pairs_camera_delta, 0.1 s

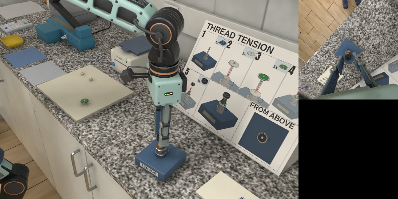R 32 85 767, 0 81 58, -20 -57 80, 35. Base. Camera 621, 0 -82 -58

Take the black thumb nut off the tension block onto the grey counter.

position x=+0 y=+0 z=+0 rotation rx=-0.3 ry=-1.3 rz=-0.9
